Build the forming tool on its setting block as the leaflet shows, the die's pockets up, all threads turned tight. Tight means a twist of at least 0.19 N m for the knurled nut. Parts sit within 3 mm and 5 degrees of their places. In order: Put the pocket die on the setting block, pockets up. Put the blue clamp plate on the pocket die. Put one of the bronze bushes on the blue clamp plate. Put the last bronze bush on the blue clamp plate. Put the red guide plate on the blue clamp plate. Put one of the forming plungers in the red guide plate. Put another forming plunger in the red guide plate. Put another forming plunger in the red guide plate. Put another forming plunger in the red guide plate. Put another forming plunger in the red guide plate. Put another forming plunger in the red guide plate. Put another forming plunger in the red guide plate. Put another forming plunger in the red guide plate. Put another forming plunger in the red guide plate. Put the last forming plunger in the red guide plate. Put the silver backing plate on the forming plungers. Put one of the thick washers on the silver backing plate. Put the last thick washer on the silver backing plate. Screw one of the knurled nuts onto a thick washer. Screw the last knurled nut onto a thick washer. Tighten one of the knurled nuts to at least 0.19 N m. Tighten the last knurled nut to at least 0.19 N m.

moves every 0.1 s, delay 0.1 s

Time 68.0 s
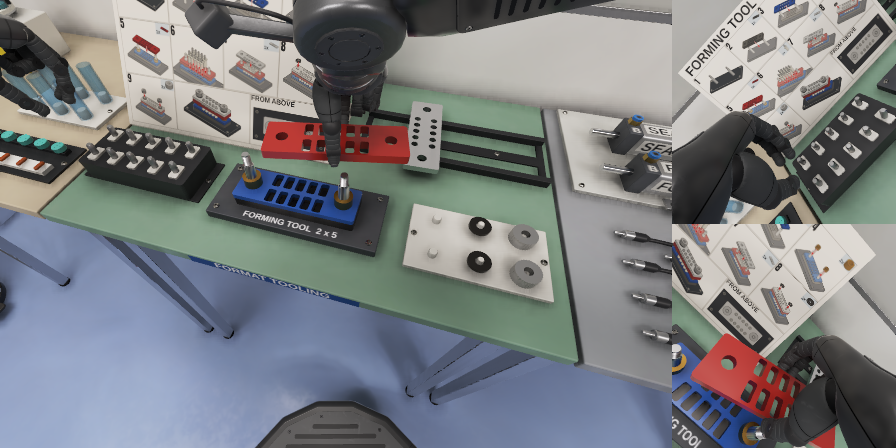C555 R498567331500600500514500599054t515510625i524579625m507579625r490542556l478542551e569497286 L402564349504600506448507415018t515469624i524436626m506437625r490460566l479461560e371545256

R470501490500513501500e457498502
R478505492500509501500e467502502
R487505495500506500500e478503502
R494502497e488502501
R499499499e495501501
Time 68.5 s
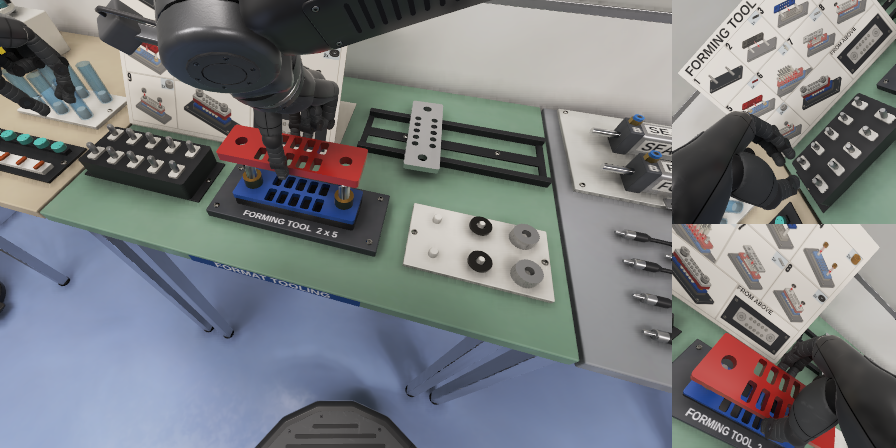C555 R487569328500600500529500596054t515510625i524579625m507579625r490542556l478542551e555497287 L402564349504600506448507415018t515469624i524436626m506437625r490460566l479461560e371545256

Re499501501
hold
hold
hold
R502499500499500500500
R503501500
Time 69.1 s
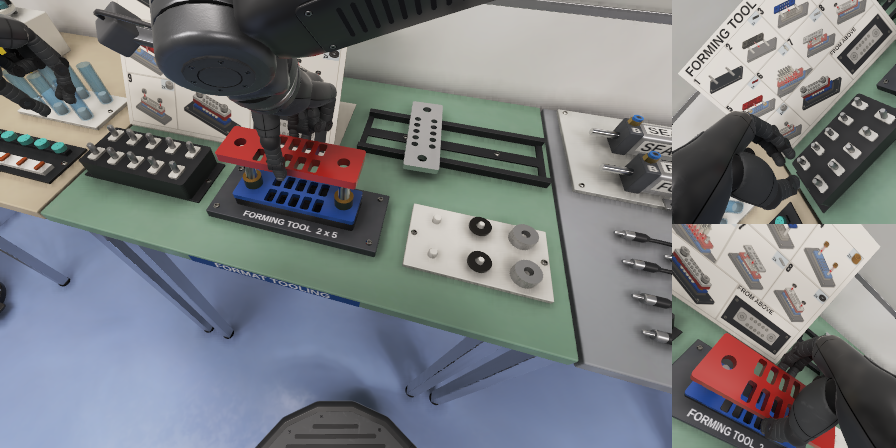C555 R487569329500600500528500596054t515510625i524579625m507579625r490542556l478542551e555497287 L402564349504600506448507415018t515469624i524436626m506437625r490460566l479461560e371545256

R503505500499501500500
R501511499
R500518499
R501523499
R501523499e494508506
